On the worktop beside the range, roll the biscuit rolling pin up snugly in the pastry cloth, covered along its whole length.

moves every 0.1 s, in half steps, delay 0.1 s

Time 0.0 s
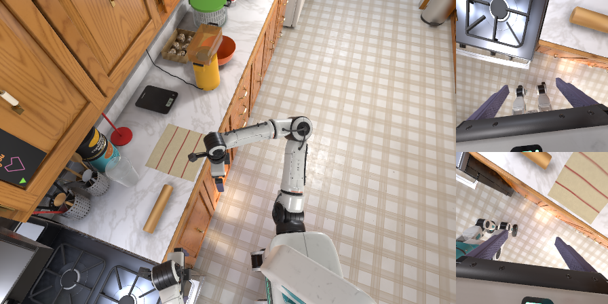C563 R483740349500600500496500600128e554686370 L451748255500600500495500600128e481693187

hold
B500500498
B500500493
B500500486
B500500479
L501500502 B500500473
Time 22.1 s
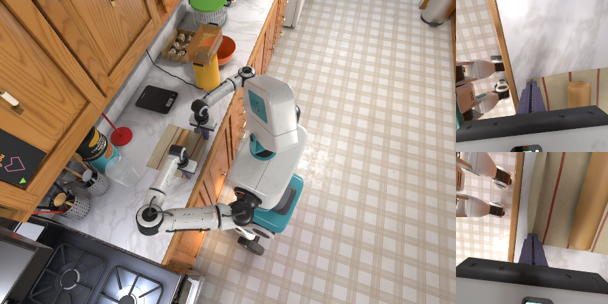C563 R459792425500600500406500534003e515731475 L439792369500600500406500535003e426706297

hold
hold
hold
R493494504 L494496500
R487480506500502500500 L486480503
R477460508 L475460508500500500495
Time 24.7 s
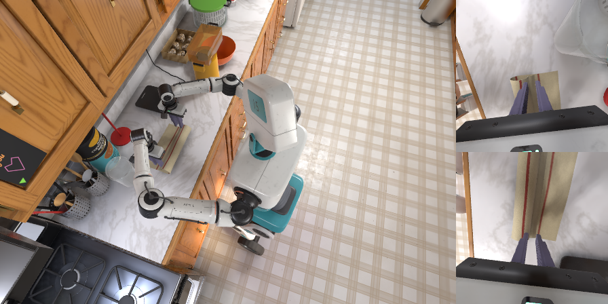C563 R423779438500600500406500535021e495723456 L402780382500600500406500534020e426706311

R500490500 L498492501502500506500
R501480502500500500540 L496482501506500511500
R506468504500500500540 L497470503508500518500
R515460508500500500540 L499460509511500526540
R531464517500500500540e524478528 L507458515513500532540
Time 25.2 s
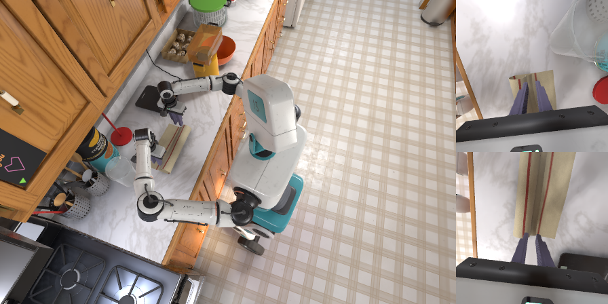C563 R426772440500600500406500535050e496720457 L402772383483598507408482534020e427702306

R542472524500500500540 L515460520513500534540
R550478530500500500540 L523462524511500532540
R552482531499500498540 L526462527511500532540
R553482533499500498528 L526464527513500534540e517462507
R552482531e549486539 L524468528513500534540
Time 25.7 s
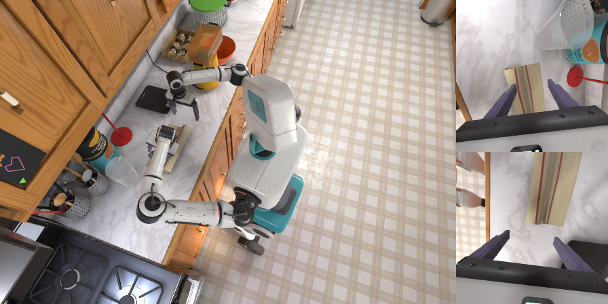C563 R438767447500600500406500535128e507718469 L407763389455588516417453530103e431692304

R552482529e552478535 L521474527513500532524
R547484529e545484529 L519482525513500532500
R534488520 L515490525513500534500
R521492512 L513494525513500534500
R511496507 L513496525513500532500
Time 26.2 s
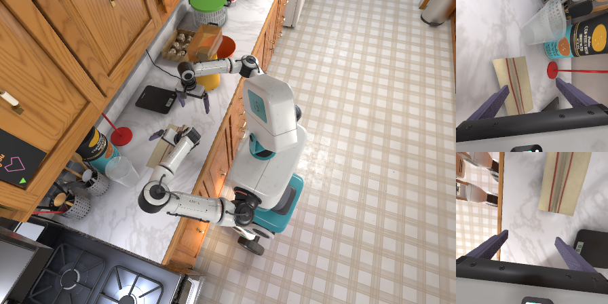C563 R449763454500600500406500534128e518714476 L412758396430567526437426523127e434687313

L513496525513500532500
L513494525513500534500
L512494523511500534500
L514494523511500534500e523508575
L514494523513500534500e525514576
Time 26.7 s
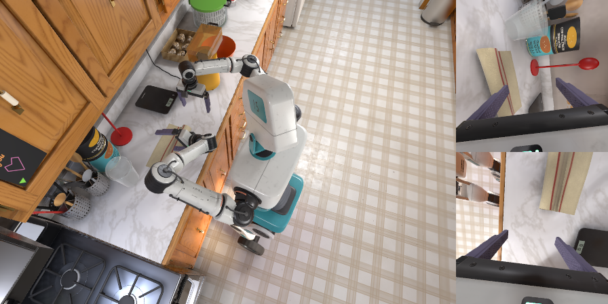C563 R449763454500600500406500534128e518715476 L416756403413538532464407513127e438688331

L516496522513500534500e528520577
L513500519513500532500e537518578
L509504514513500532500e542518577
L504508507511500528500e537528566
L503510503507500521500
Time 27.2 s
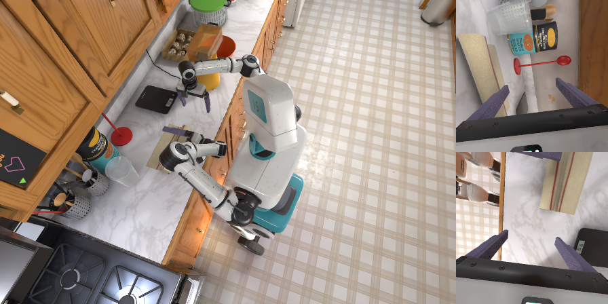C563 R449763454500600500406500534128e518715476 L419757408406506535494400502127e447694352

L500508500504500513500
hold
hold
hold
L500506500
L500518500498498501500
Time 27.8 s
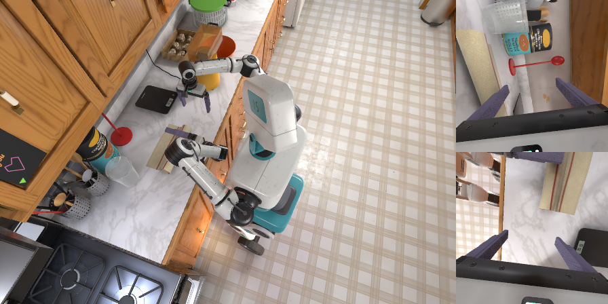C563 R449763454500600500406500534128e518715476 L419758408406500535500400500127e449697355

L498522501
L498514501
L494512502
L484512508499500496500
R498502501 L468510513498500494500
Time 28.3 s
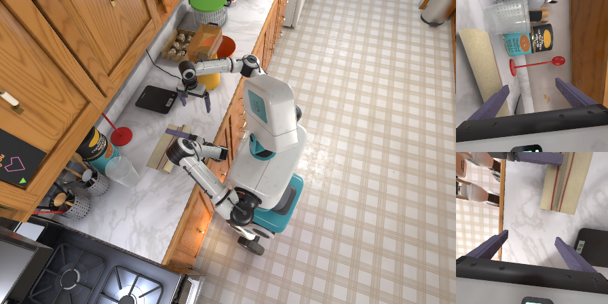C563 R449763454500600500406500534128e518715476 L418760408406499534501400500125e448700356

L451510518496500493500
L438510523495502491500
L431512527497502491500
L427516528497500491500
L427518528495502491500
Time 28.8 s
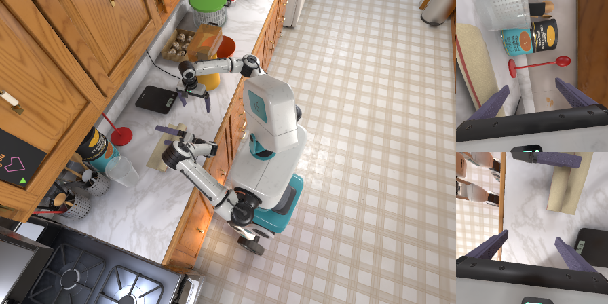C563 R449763454500600500406500534128e518715476 L400760414406504533496400501125e444697350

L427520528495502491500
L427522528497502491500
L429522528497502492500
L429520528497502492500
L429522528497500492500
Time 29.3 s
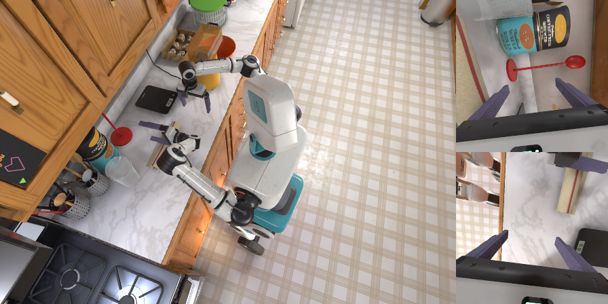C563 R449763454500600500406500534128e518715476 L382761421406511533490401504125e440700347

L428522526498500494500
L430522525498502494500
L431524527498502494500
L436524523499500496500
L447522520499502498500
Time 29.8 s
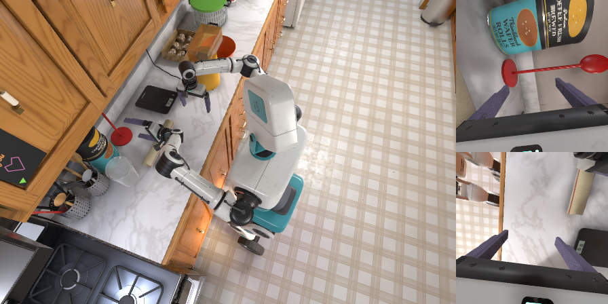C563 R449763454500600500406500534128e518715476 L363765428407518533483402506126e438708347

L463520514499502498500
L476516510
L485512507
hold
hold
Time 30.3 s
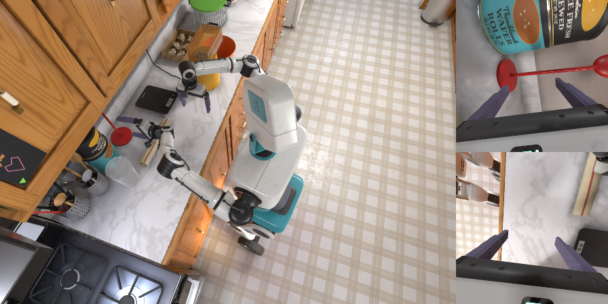C563 R449763454500600500406500534128e518715476 L355767431408522533480402507126e438712349

hold
L500500500501500502500
L502496499501500504500e496504493
L508484497e489504485
L515472495
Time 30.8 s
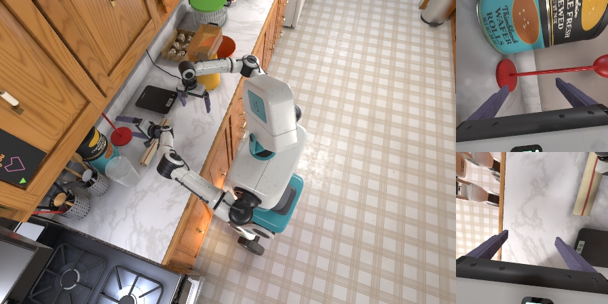C563 R449763454500600500406500534128e518715476 L355766431408521533480402507127e436712347

L537464486
L563464475
L582464469
L591464463
L595464462e516440480
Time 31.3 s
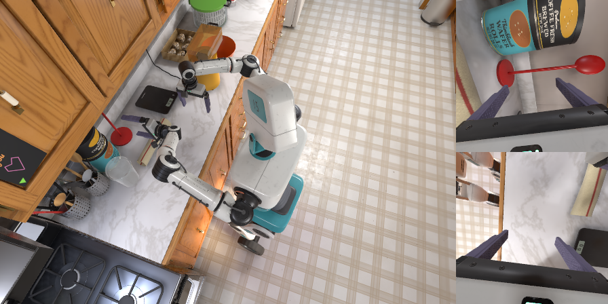C563 R449763454500600500406500534128e518715476 L371757425408520534481402507127e437699340

L597464462
L596466464
L586468467
L563476475
L541486482
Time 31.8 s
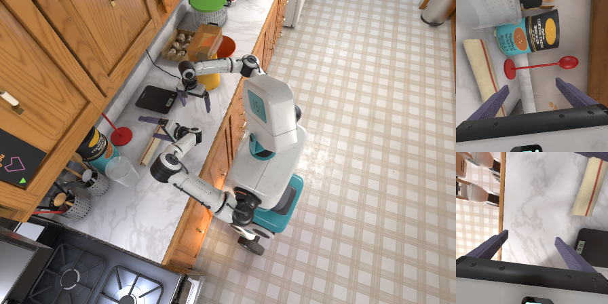C563 R449763454500600500406500534128e518715476 L396747416408520534481402507127e441687336

L520494491
hold
hold
hold
hold
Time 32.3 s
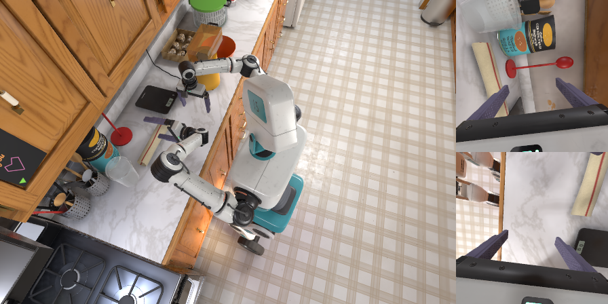C563 R449763454500600500406500534128e518715476 L400746414408520533481402507127e442686336

hold
hold
hold
hold
hold
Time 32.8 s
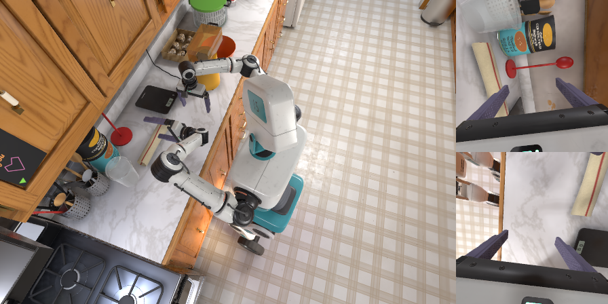C563 R449763454500600500406500534128e518715476 L400746414408520533481402507127e442686336

done
